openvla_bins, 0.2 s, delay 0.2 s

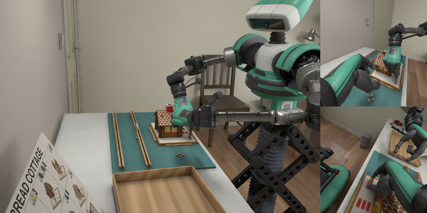R 133 88 1282, 17 90 41, 17 39 -91, 9, tips 15 31 125, 15 65 125, 7 45 63, -10 42 56, -22 42 51. L 96 64 1138, 9 47 88, 81 47 -34, 26, tips 15 -18 124, 15 -75 126, 6 -44 74, -10 -40 66, -21 -39 59. Base. Camera 1387, 5 -95 -32

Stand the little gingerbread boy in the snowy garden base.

128 128 128 128 128 128 54 128 123 128 128 131 128 128 127 132 128 128 130 128 128 130 128 128 128 128 128 128 69 128 128 128 128 128 128 128 128 128 128 128 128 128 128 128 128 128 128
